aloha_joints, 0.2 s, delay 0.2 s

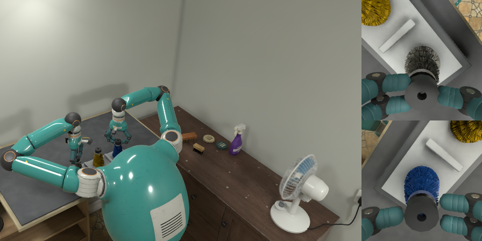R joints 118 59 -62 129 -65 95 -121, 318 -87 146, 0 0 -100, 76 65 0, 34, tips 0 -26 130, 12 25 131, -12 25 130. L joints 102 68 -44 133 -65 105 -130, 320 153 146, 0 -1 -100, -72 70 -1, 22, tips 0 22 129, 12 -18 131, -12 -16 131. Torso joints 431. Base. Camera -915 769 1323, 57 -61 -56, -67 -73 11
[1.772, 1.179, -0.768, 2.327, -1.126, 1.827, -2.275, 0.17, 0.000, 0.022, 0.129, 0.012, -0.018, 0.131, -0.012, -0.016, 0.131, 2.060, 1.036, -1.081, 2.256, -1.128, 1.659, -2.111, 0.27, 0.000, -0.026, 0.130, 0.012, 0.025, 0.131, -0.012, 0.025, 0.130, 0.431, 0.000, 0.000, 0.000]

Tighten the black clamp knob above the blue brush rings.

[1.714, 1.133, -0.694, 2.330, -1.146, 1.885, -2.745, 0.23, 0.000, 0.027, 0.129, 0.012, -0.023, 0.131, -0.012, -0.020, 0.131, 1.989, 1.005, -0.998, 2.257, -1.151, 1.719, -2.584, 0.20, 0.000, -0.024, 0.129, 0.012, 0.020, 0.130, -0.012, 0.019, 0.130, 0.431, 0.000, 0.000, 0.000]
